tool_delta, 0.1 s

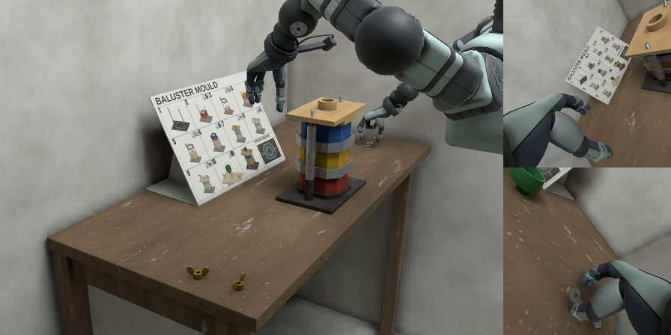R 400 565 1743, -4 100 1, -85 -4 53, 38, tips 12 14 105, 20 64 106, 5 65 105, -8 34 56. L 32 275 1078, -1 100 1, 61 1 -79, 66, tips 13 0 105, 20 -78 106, 5 -78 106, -9 -34 55. Base. Camera 598, 0 36 93, 100 0 0

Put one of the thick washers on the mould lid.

R500500511500500500501t500501500i500500500m500500500r500500500 L500500500500500500501t500500500i500500500m500500500r500500500 B500500500
